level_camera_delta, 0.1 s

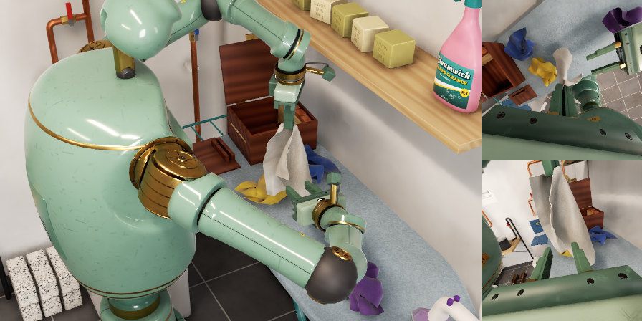R 126 976 1262, -39 17 91, 92 0 39, 38. L 104 849 1349, 2 100 7, -26 8 -96, 2. Base. Camera 2016, -1 58 82, 100 1 0

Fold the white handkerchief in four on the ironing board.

R491488502500500500500 L500500500500500500501 B500500500
